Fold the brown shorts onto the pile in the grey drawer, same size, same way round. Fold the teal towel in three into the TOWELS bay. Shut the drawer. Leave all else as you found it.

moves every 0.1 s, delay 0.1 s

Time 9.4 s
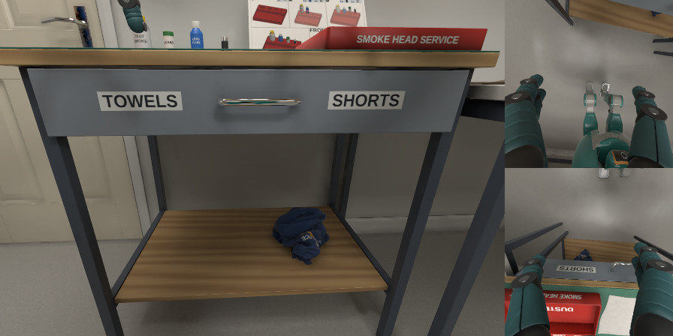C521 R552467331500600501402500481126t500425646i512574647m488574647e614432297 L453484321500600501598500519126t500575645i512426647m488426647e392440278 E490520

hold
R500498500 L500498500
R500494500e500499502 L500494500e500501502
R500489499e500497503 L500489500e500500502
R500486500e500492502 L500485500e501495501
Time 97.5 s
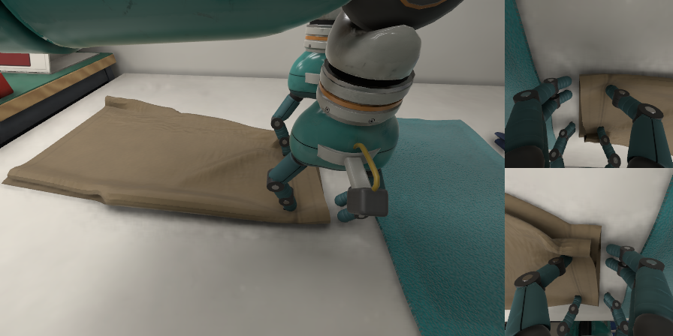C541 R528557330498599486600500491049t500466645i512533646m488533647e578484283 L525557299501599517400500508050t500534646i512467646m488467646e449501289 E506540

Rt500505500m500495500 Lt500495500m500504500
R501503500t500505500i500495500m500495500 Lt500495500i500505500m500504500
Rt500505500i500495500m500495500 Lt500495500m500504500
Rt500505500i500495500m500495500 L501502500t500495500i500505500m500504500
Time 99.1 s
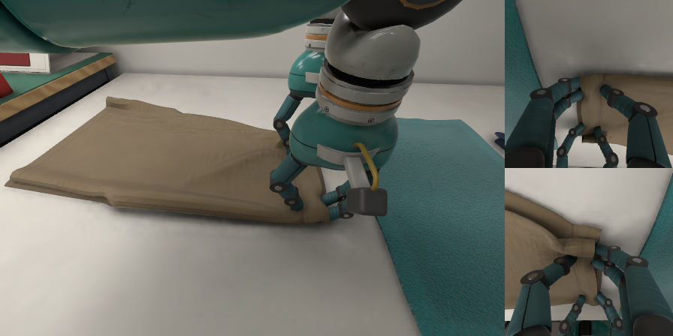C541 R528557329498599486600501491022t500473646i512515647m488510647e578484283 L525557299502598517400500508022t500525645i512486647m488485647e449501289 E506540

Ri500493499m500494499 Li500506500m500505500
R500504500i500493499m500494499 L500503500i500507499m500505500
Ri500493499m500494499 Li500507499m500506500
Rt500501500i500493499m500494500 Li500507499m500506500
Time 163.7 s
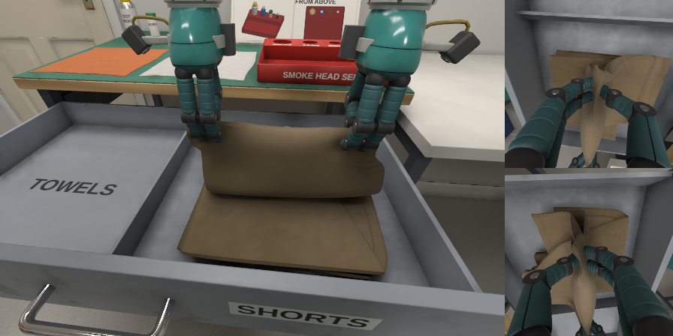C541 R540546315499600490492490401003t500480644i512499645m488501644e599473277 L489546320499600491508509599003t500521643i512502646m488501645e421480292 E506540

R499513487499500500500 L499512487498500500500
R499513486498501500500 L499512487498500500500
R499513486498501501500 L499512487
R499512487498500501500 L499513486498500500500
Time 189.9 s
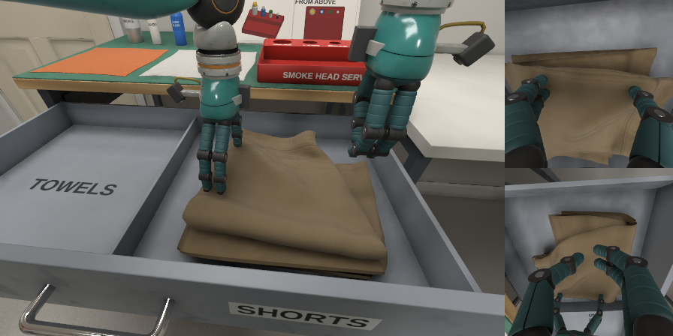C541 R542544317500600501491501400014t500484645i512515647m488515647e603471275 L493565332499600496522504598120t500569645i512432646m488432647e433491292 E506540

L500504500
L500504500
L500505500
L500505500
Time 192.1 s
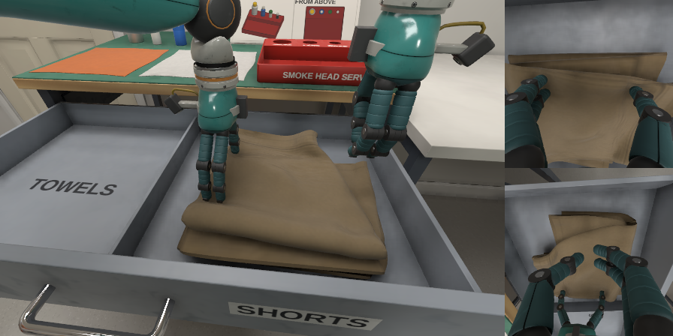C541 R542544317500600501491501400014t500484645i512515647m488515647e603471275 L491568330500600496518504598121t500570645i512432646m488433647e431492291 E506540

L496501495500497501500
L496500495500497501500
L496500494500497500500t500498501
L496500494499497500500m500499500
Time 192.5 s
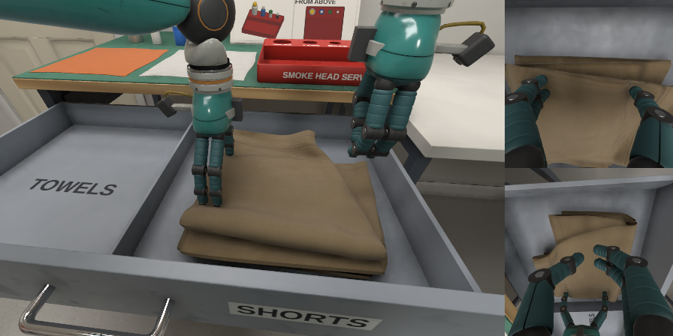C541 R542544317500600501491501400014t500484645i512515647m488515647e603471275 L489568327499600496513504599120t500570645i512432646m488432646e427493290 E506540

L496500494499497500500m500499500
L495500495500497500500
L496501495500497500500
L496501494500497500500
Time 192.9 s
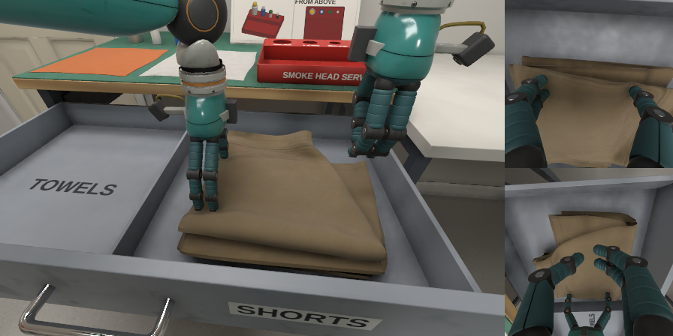C541 R542544317500600501491501400014t500484645i512515647m488515647e603471275 L488568325500600496509504600121t500570645i512432646m488432646e425493290 E506540

L496500494500497500500
L496500495t500497501
L497501495499498500500m500500501
L498501497
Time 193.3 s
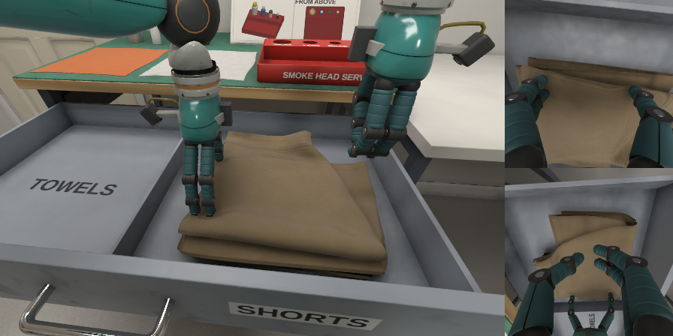C541 R542544317500600501491501400014t500484645i512515647m488515647e603471275 L486568322500600496505504600120t500569646i512432646m488432646e422493289 E506540

L499500498500499500500
hold
hold
Li500499500m500500499
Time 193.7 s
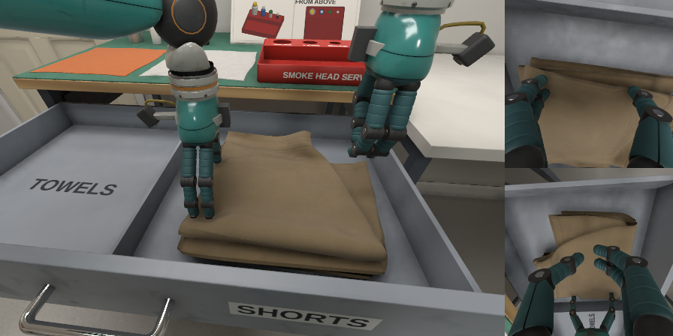C541 R542544317500600501491501400014t500484645i512515647m488515647e603471275 L486568322500600496504504600119t500568646i512432647m488432647e421493288 E506540

hold
Lt500499500
L499501498
L498501496
L498500495500499500500
L498500494500498500500
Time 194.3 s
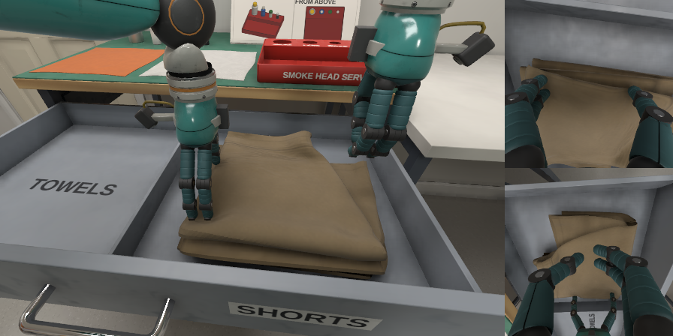C541 R542544317500600501491501400014t500484645i512515647m488515647e603471275 L485568321500600496503504600119t500568646i512432647m488433646e420493288 E506540

L498500494t500499500m500499500
L498500494500499501500t500501500
L498500494500499501500t500501500
L498501495500499500500m500499500
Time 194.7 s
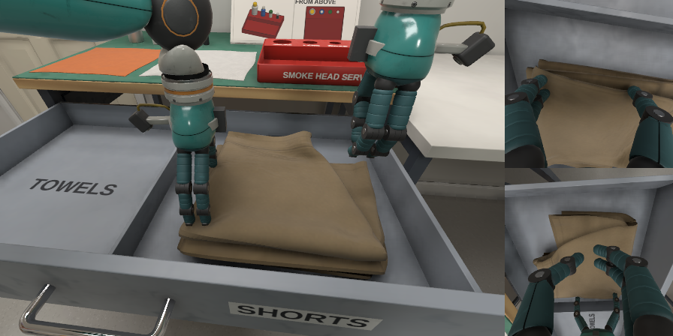C541 R542544317500600501491501400014t500484645i512515647m488515647e603471275 L485568318499600496501504600120t500569646i512432647m488432647e419493287 E506540

L498501496500499500500
hold
hold
hold
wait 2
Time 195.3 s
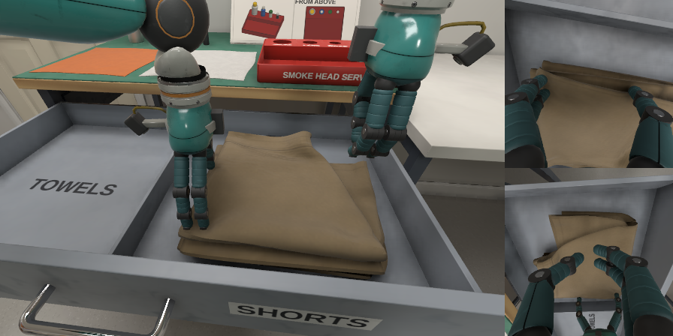C541 R542544317500600501491501400014t500484645i512515647m488515647e603471275 L484568317499600496500504600120t500569646i512432647m488432647e418493287 E506540

R500496500t500498501i500502500m500502500 L500494500t500498500i500502500m500501500
R501492500t500490501i500511500m500510500 L500486499t500490500i500510500m500510500
R501487500t500482500i500518500m500518500 L500477500t500488500i500512500m500512500
R501484500 L499472500500500499500t500490500i500512500m500511500
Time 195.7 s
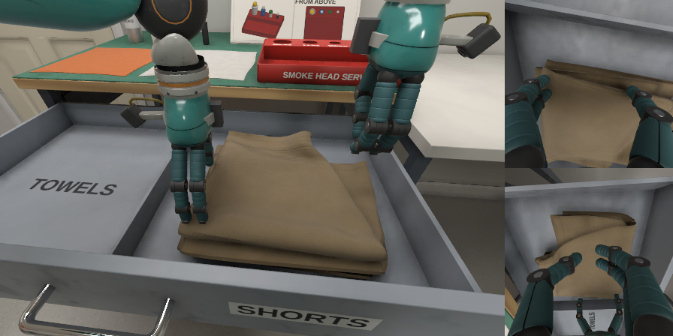C541 R542541317500600501491501400031t500475646i512523647m488523647e603470275 L484562317499600496500504600103t500561646i512440647m488440647e417491288 E506540

R503483501499500500500 L497469502t500494500i500512500m500511500
R504483502 L495470503500501500500t500496500i500512500m500512500
R506483502t500499500 L491472506t500495500i500512500m500511500
R508484502 L489473507501501500500t500493500i500512500m500511500
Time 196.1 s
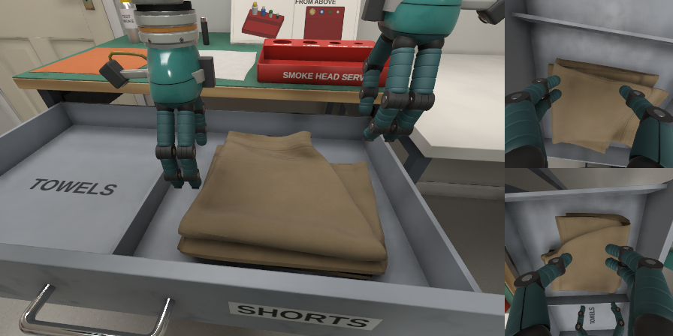C541 R544533318500600500491500400050t500466645i512532647m488533647e604466275 L482549318500600497501503600083t500554646i512454647m488454647e414484288 E506540

R508484502 L488472508501502500500t500492500i500512500m500512500
R508484502 L488472508t500491500i500505500m500510500
R509484503 L488473508500502500500t500491500i500505500m500505500
R509484503 L488473508t500491500m500503500e492481499
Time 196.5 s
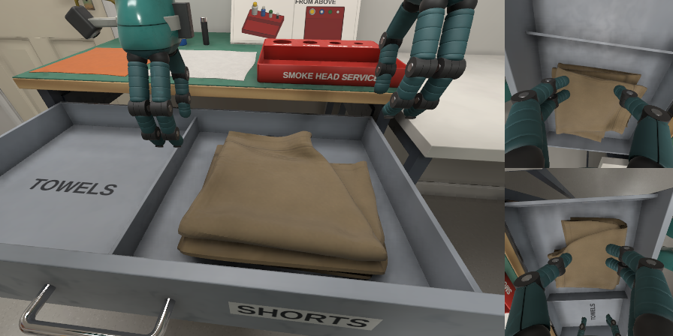C541 R547527318500600500491500400050t500466645i512533647m488533647e606463274 L477538321500600498503502600064t500545646i512464647m488465647e410479288 E506540

R508484503 L488473508501502500500t500494500i500501500m500501500
R508484503 L488473508501502500500t500491499i500509499m500510499
R508484502 L488473508t500497500i500502500m500501500
R509484502 L488473509500502500500t500493499i500505499m500505499
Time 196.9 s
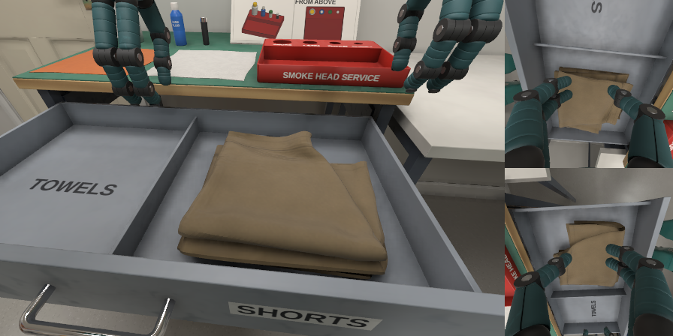C541 R551519320500600500491500400050t500466645i512533647m488533647e609458272 L471525325500600499506501600048t500535645i512470646m488470646e406470287 E506540

R509484503 L488473508501502500500t500499500i500497500m500497500
R508485503 L489474507
R506488502 L491479506500501500500t500502500
R505492501 L493485505
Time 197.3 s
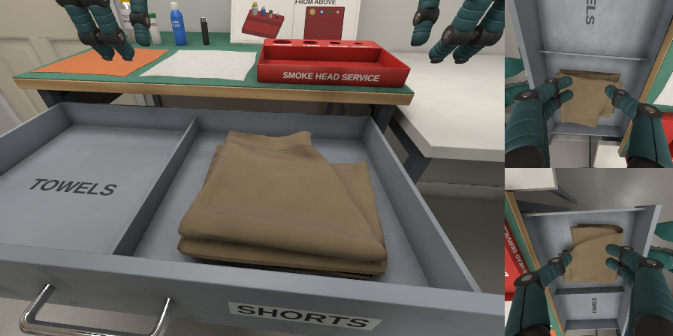C541 R554513321500600500491500400050t500466645i512533647m488533647e610456271 L467514328501600500508500600048t500533645i512468646m488468646e404465286 E506540

R503495501 L496492503
hold
hold
hold
hold
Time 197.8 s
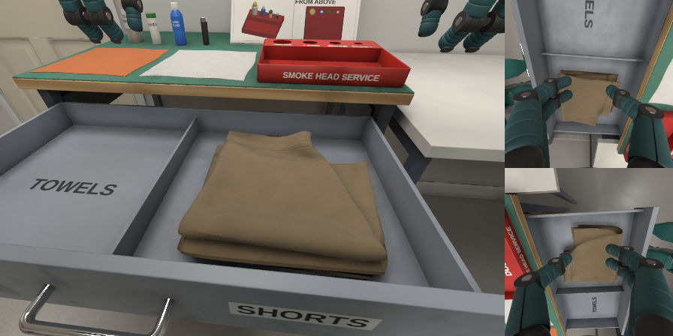C541 R555511321500600500491500400050t500466645i512533647m488533647e610455270 L465512329501600499508501600050t500534645i512467646m488468646e404463286 E506540

B500498500
B500494500
B501491500
B501489500
B501487500
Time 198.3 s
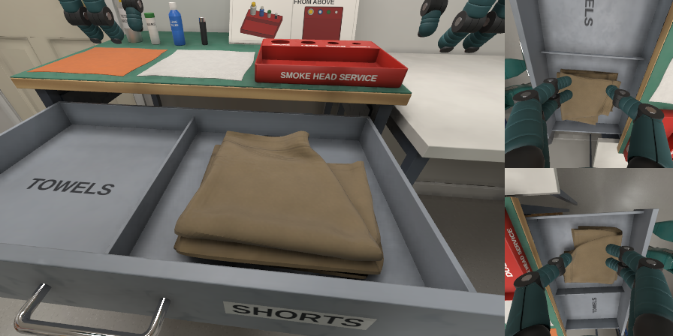C541 R555511321500600500491500400050t500466645i512533647m488533647e611455270 L465512329501600499508500600050t500534645i512467646m488468646e405463286 E506540

B501484500
B501481500
B501479500
B501477500
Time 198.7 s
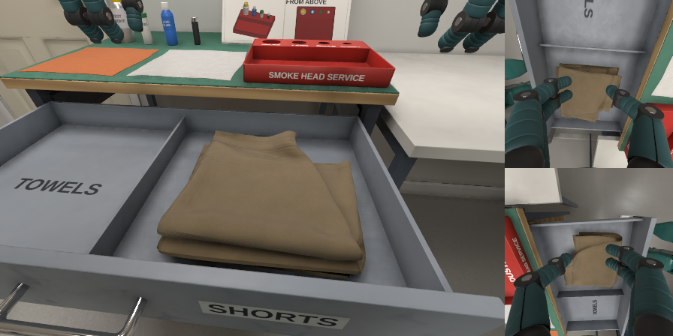C541 R555511321500600500491500400050t500466645i512533647m488533647e612455270 L465512329501600499508501600050t500534645i512467646m488468646e405463286 E506540

B501475500
B502472500
B502471500
B502469500
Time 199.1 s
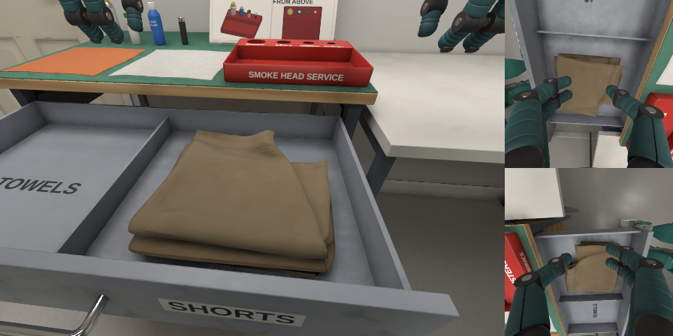C541 R555511321500600500491500400050t500466645i512533647m488533647e612455270 L465512329501600499508500600050t500534645i512467646m488468646e406463286 E506540

B502467500
B502466500
B502464500
B502463500
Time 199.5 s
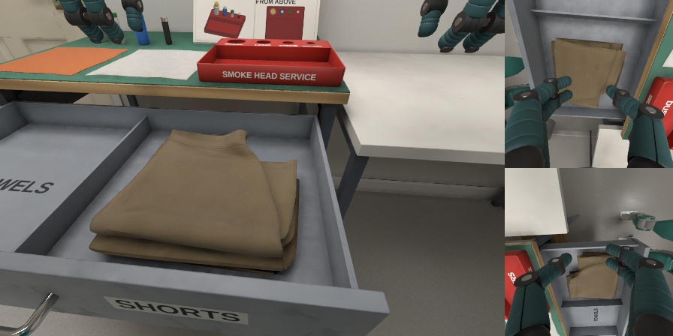C541 R555511321500600500491500400050t500466645i512533647m488533647e612455270 L465512329501600499508501600050t500534645i512467646m488468646e406463286 E506540

B502463500
B502462500
B502461500
B502461500
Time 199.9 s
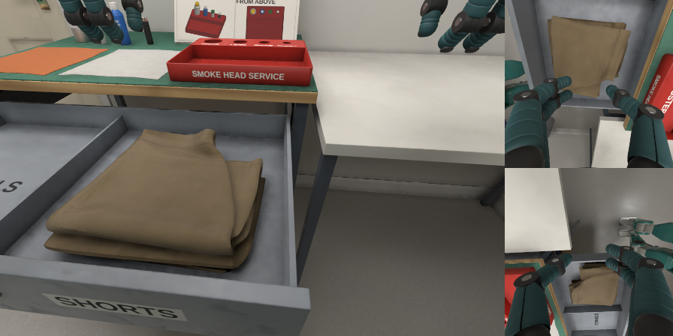C541 R555511321500600500491500400050t500466645i512533647m488533647e612455270 L465512329501600499508501600050t500534645i512467646m488468646e406463286 E506540

B503461500
B503461500
B502461500
B502461500
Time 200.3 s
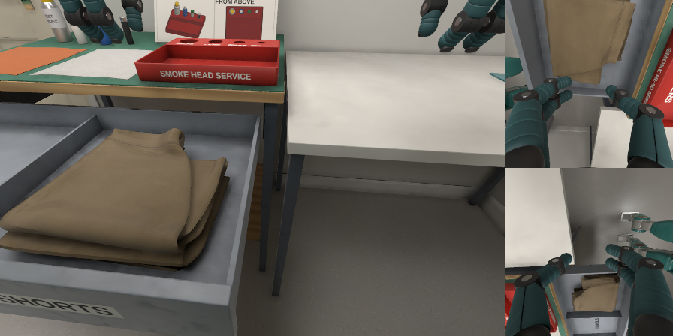C541 R555511321500600500491500400050t500466645i512533647m488533647e612455270 L465512329501600499508501600050t500534645i512467646m488468646e406463286 E506540

B502461500
B502462500
B502464500
B502465500
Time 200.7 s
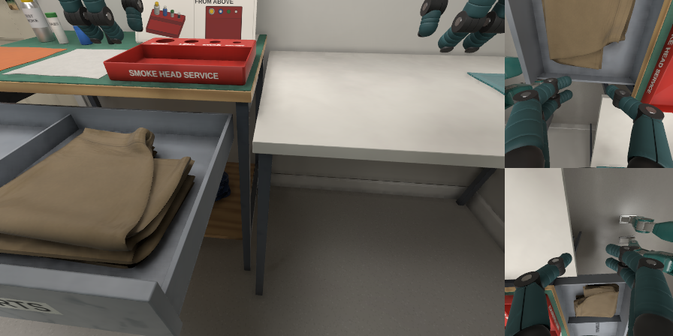C541 R555511321500600500491500400050t500466645i512533647m488533647e612455270 L465512329501600499508501600050t500534645i512467646m488468646e406463286 E506540

B502466500
B502468500
B502470500
B502471500
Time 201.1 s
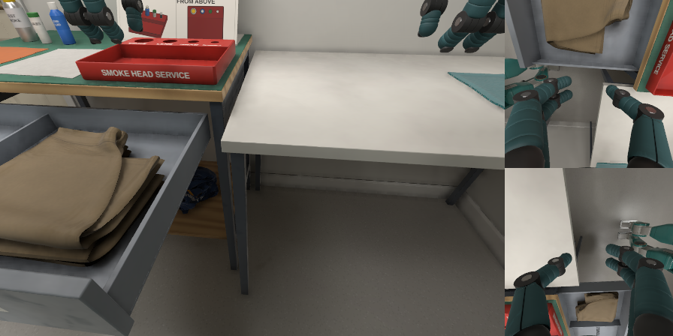C541 R555511321500600500491500400050t500466645i512533647m488533647e612455270 L465512329501600499508501600050t500534645i512467646m488468646e405463286 E506540

B502473500
B501475500
B501478500
B501480500
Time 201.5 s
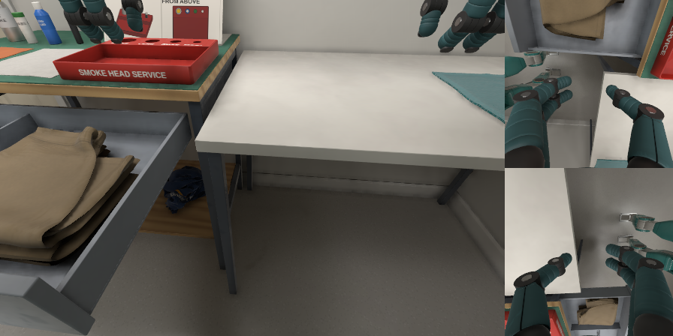C541 R555511321500600500491500400050t500466645i512533647m488533647e611455270 L465512329501600499508501600050t500534645i512467646m488468646e405463286 E506540

B501482500
B501485500
B501488500
B501490500
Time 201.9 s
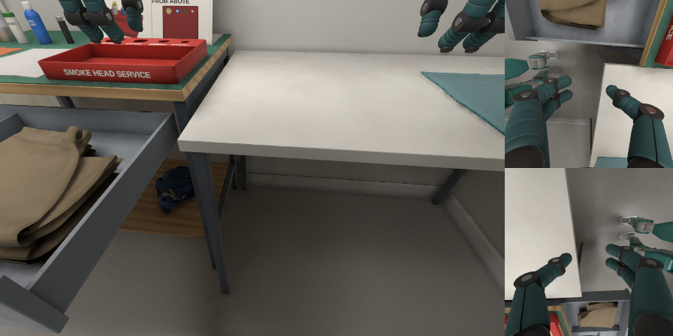C541 R555511321500600500491500400050t500466645i512533647m488533647e610455270 L465512329501600499508501600050t500534645i512467646m488468646e404463286 E506540

B500493500
B500496500
hold
B501498500
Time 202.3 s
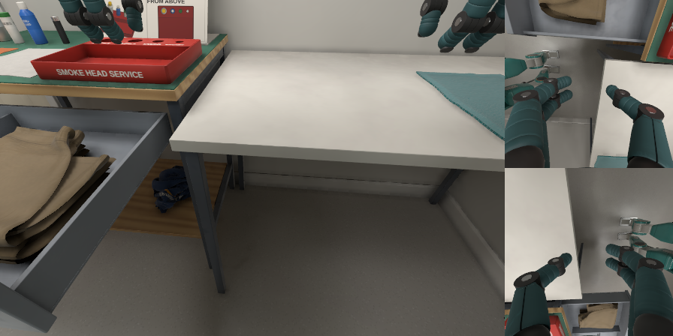C541 R555511321500600500491500400050t500466645i512533647m488533647e610455270 L465512329501600499508501600050t500534645i512467646m488468646e404463286 E506540

B502496500
L501500500 B503493500
B505491500
B507488500
